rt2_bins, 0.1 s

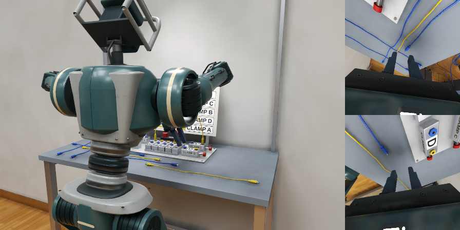R 406 -62 109, 4 -40 -92, 98 -18 13, 30. L 398 376 109, 2 42 -91, -94 -31 -17, 30. Base. Camera -675 -526 462, 89 42 -19, 42 -91 -1

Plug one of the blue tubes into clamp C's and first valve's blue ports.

0 121 134 117 113 135 135 185 123 137 117 142 140 118 186 128 128 128
